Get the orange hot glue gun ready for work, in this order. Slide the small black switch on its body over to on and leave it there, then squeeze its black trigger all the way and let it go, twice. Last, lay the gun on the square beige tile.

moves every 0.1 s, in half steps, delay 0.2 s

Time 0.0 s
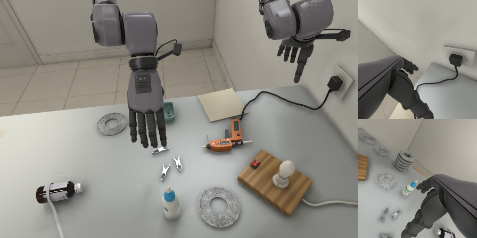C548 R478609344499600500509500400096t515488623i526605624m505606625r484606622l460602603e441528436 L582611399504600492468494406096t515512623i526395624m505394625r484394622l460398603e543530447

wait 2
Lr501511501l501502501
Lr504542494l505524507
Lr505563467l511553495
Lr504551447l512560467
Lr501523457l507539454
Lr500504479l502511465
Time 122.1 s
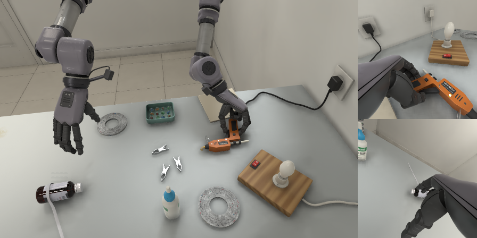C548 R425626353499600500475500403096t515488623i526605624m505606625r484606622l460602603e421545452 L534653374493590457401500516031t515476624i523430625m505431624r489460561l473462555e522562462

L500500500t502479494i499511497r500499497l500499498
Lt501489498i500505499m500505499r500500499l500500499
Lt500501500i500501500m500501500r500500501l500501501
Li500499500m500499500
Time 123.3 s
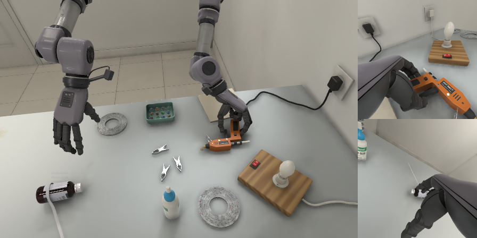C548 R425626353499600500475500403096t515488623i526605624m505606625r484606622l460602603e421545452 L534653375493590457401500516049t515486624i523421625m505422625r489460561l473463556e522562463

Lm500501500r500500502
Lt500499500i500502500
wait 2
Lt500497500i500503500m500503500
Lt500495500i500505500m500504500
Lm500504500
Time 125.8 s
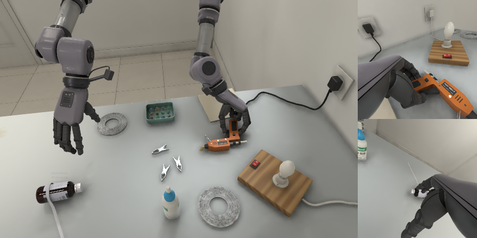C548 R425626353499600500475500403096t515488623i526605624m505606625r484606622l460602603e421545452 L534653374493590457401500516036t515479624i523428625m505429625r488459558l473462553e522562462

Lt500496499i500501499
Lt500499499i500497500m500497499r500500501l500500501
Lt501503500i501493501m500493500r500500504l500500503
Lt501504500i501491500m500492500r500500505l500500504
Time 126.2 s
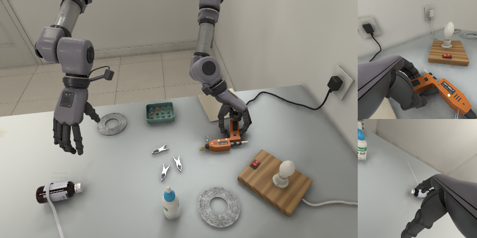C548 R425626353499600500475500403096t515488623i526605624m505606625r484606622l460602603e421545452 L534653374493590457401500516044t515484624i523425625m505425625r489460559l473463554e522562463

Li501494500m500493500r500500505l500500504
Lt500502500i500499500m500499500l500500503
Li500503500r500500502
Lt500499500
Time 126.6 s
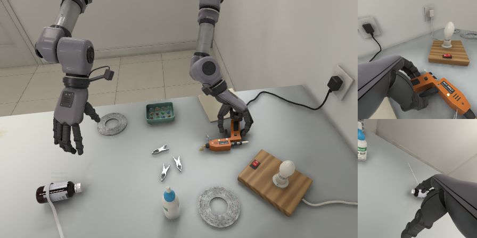C548 R425626353499600500475500403096t515488623i526605624m505606625r484606622l460602603e421545452 L534653375493590457401500516056t515488624i524416625m505417625r489460564l473463558e522562463

Lm500501500r500500501
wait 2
L499500510
L500500520t500498500i500502500m500501500
L503502528t500495500i500505500m500505500
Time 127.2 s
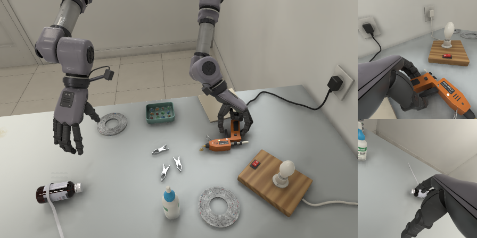C548 R425626353499600500475500403096t515488623i526605624m505606625r484606622l460602603e421545452 L534653374493590457401500516053t515487624i524419625m505419625r489460566l473463559e522562462

L509502529500498500500
L514500522m500505500
L516500516t500493500i500504500
L511500507t501484498i499508499m500506499r500500497l500500498
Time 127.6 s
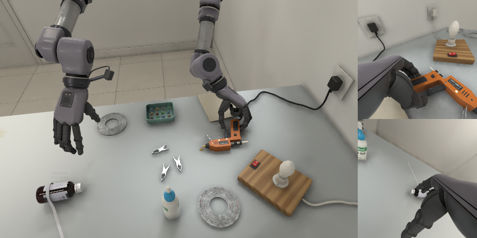C548 R425626353499600500475500403096t515488623i526605624m505606625r484606622l460602603e421545452 L535653380493590457401500516045t515483624i523423625m505423625r489460566l473463559e523562468

Lt500501500i500501500m500500501r500500501l500500501
Lt499505500i500498500r500500501l500500501
Lt499503501i500500501m500500501
Lt499497500i500504500m500505499
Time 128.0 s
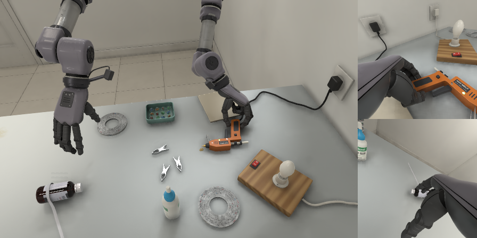C548 R425626353499600500475500403096t515488623i526605624m505606625r484606622l460602603e421545452 L537653382493590457401500516034t516476624i523428625m505426625r489460565l473463559e525563470

Lm500506499
Lt500495500i499506500m500505500
Lm500504500
Lt500497500i500505500m500504500
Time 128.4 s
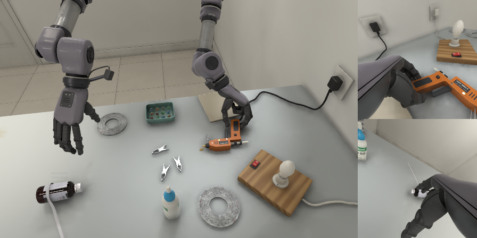C548 R425626353499600500475500403096t515488623i526605624m505606625r484606622l460602603e421545452 L537653382493590457401500515031t515476624i523430625m505430625r489460566l473463560e525563470

Lt500501500i500502500m500501500
Lt501488497i499507498m500505498r500500499l500500499
Lt503475492i499513496m500510496r500500497l500500497
Lt504466487i499517494m500515494
Lr500500497
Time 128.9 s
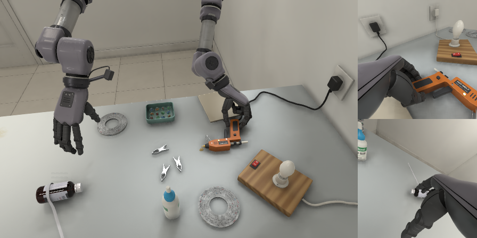C548 R425626353499600500475500403096t515488623i526605624m505606625r484606622l460602603e421545452 L537653381493590457401500515026t515474624i522434626m505433625r489460566l473463559e525563470

Li499518494m500515494r500500497l500500498
Lt504468487l500500498
Lr500500497l500500498
Lr500499497l500500498
L500496500
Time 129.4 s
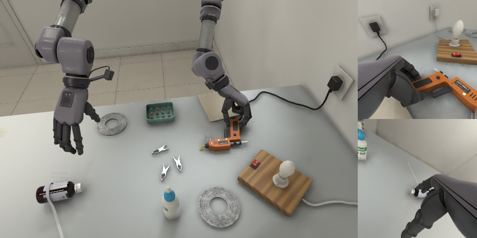C548 R425626353499600500475500403096t515488623i526605624m505606625r484606622l460602603e421545452 L537653381493590457401500515024t514472624i522434625m505434625r489460561l473463556e525563470

L500478500r500499497l500499498
L502458504
L501452510
L503458512r500499499l500499499
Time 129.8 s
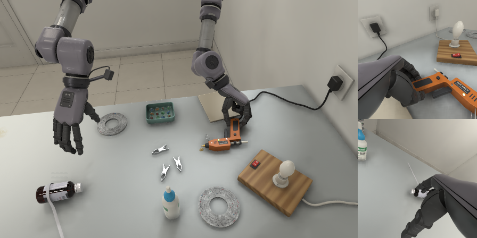C548 R425626353499600500475500403096t515488623i526605624m505606625r484606622l460602603e421545452 L537651381493590457401500515023t514472624i522434625m505434625r488459558l473462553e525563472

L501474508
hold
Lt505468487r500499500l500499499
hold
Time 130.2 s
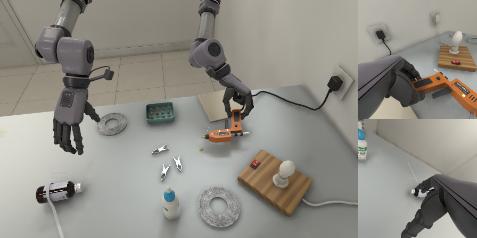C548 R425626354499600500475500403096t515488623i526605624m505606625r484606622l460602603e421545452 L537643384493590457401500516023t514472624i522434625m505434625r488458556l473461552e525563479

L502500504
L507498529500506500500
L514498558500514500500
L523498585500520500500
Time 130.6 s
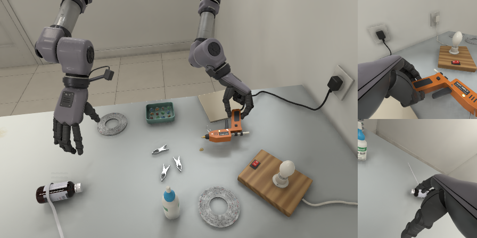C548 R425626353499600500475500403096t515488623i526605624m505606625r484606622l460602603e421545452 L537643384493590457401500515023t514472624i522434625m505434625r488457556l472460551e525563479

L526496597498524502500
L524496599498524502500
L522502597500524500500
L518518576500518500500
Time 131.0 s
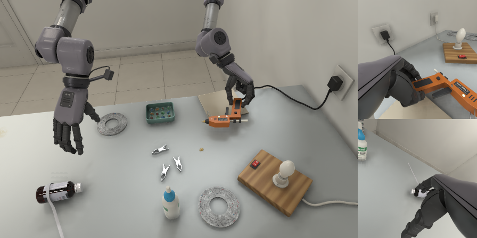C548 R425626353499600500475500403096t515488623i526605624m505606625r484606622l460602603e421545452 L541642400488590458404500528023t514472624i522434625m505434625r488457556l472460551e532560497

L513532552498512502500
L506534523498508502500
L503532512500504500500
L502522502
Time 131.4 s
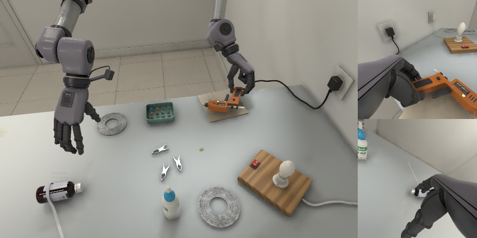C548 R425626354499600500475500403096t515488623i526605624m505606625r484606622l460602603e421545452 L545646416482590460409500541023t514472624i522434625m505434625r488457556l472460551e540556510

L500514500
L500508498
hold
L500500500
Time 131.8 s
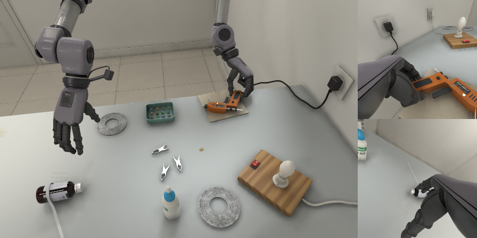C548 R425626353499600500475500403096t515488623i526605624m505606625r484606622l460602603e421545452 L545651417481590460410500543023t514472624i522434625m505434625r488457556l472460551e541556507

hold
Lt504475492i499514496m500511496
Lt501491498i500505499m500504499
Lt500501500i500499500m500499500
hold
Li500499500m500499500
Lt500500499
Lt500502500i500497500m500497500
Lt500507500i501493500m500493500r500501503l500501502
Lt501509501i501492500m500491500r500501505l500501504
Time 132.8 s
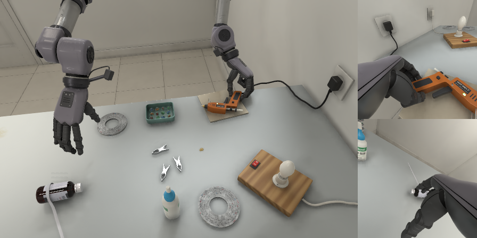C548 R425626353499600500475500403096t515488623i526605624m505606625r484606622l460602603e421545452 L545651417481590460410500543028t514475624i522432626m505431625r488457556l472460551e541556507

Lt501506500i500495500m500495500r500501505l500501504
Lt501502500i500499500m500499500r500501505l500501505
Lr500501504l500501504
L500496500t500499500r500502504l500501504
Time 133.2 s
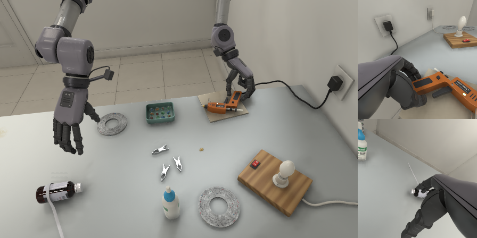C548 R425626353499600500475500403096t515488623i526605624m505606625r484606622l460602603e421545452 L545651417481590460410500543044t515482624i523424626m505423625r488458560l473461554e541556507

L500476500
L500454502t500501500i500498500m500498500
L499436506t500505500i501495500m500495500
L497426512t500509500i501491500m500492500
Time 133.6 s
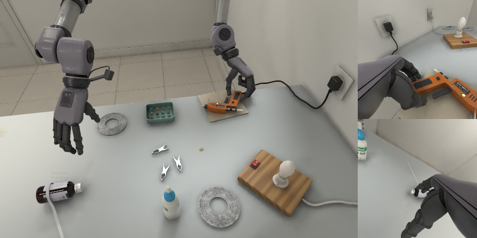C548 R425626353499600500475500403096t515488623i526605624m505606625r484606622l460602603e421545452 L545649417481590460410500543042t515482624i523425626m505424625r489460565l473462559e541556509

L494424523t500511500i501490500m500490500
L491430531t500512500i501489500m500489500
L490440533t500512500i501489500m500489500
L491458527t500511500i501489500m500489500
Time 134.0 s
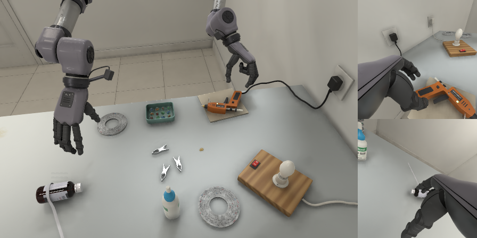C548 R425626353499600500475500403096t515488623i526605624m505606625r484606622l460602603e421545452 L544635420481590460410500543058t515490624i524416626m505416625r489460566l473462560e540551519

L496478516t500511500i501490500m500489500
L497492506t500511499i501493500m500489500
Lt500508499i501493499m500491500
hold
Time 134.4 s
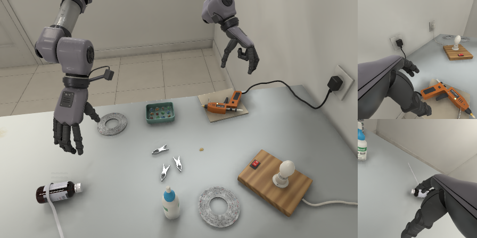C548 R425626353499600500475500403096t515488623i526605624m505606625r484606622l460602603e421545452 L543625426481590460409500542087t515504624i525402626m505402625r489460566l473462560e538546527

hold
hold
Li500499500
hold
